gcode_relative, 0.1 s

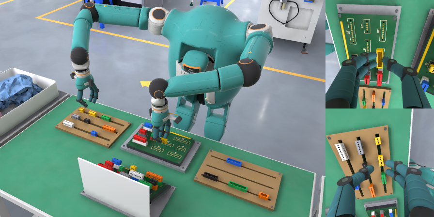R 423 -399 89, -5 1 -100, -99 10 5, 26, tips 0 -22 145, 12 21 147, -12 21 146. L 498 8 96, -7 1 -100, 100 0 -7, 9, tips 0 13 145, 12 -14 146, -12 -13 147. Base. Camera 1302 400 880, -73 -35 -58, -44 90 2

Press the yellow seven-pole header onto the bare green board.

T1 G91 G1 X-1.3 Y-18.0 Z-4.5 A0.0 B0.1 C1.2 S25.5
T2 G91 G1 X0.8 Y-3.5 Z-10.4 A0.0 B0.0 C0.0 S0.0
